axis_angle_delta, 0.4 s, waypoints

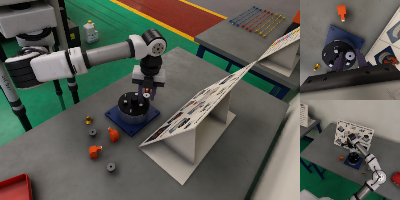R 715 182 944, 1 0 -100, 75 66 1, 35. Base. Camera 1065 -232 1467, -44 55 -71, 70 70 12

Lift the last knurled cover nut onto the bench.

position: 0.0 0.0 0.0; rotation: 0.01 0.01 -1.00 52.2
base: 0.0 0.0 0.0
